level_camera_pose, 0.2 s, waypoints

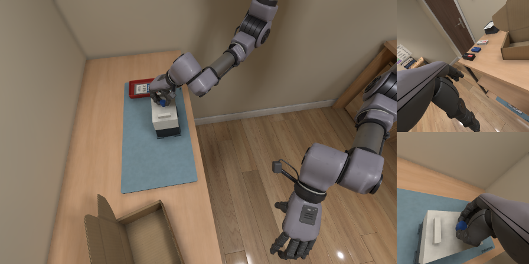R -140 598 507, -1 100 0, -91 0 42, 18, tips 13 31 124, 22 63 125, 5 64 125, -12 43 56, -28 40 51. L 212 586 62, -9 99 -5, 23 7 97, 96, tips 15 12 123, 26 -105 124, 5 -106 125, -16 -106 122, -40 -102 103. Base. Camera 749, 0 85 53, 100 0 0
R465650377499600500409500542018t500500500i500500500m500500500r500500500l500500500 L553647265491599495523507597096t500500500i500500500m500500500r500500500l500500500 B500500500

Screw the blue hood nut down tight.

R465649377500600500407500536021t500498500i500502500m500502500r500499501
